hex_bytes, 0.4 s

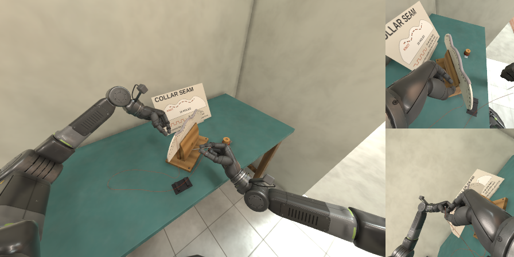R 27 359 313, -96 -25 12, 18 -23 96, 0, tips 15 40 124, 16 54 126, 6 43 71, -10 40 63, -21 40 57. L -119 388 437, 47 76 -45, -42 -26 -87, 0, tips 15 -36 124, 16 -58 125, 6 -44 74, -10 -40 66, -22 -39 60. Base. Head 14 35. Camera 579, -1 65 76, 100 2 0

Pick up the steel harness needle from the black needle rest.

77191787E60A9B8A75FFF800800800800800800800800800800800800800800800800800800800800800FEB800800800800800800800800800800800800800800800800800800800800
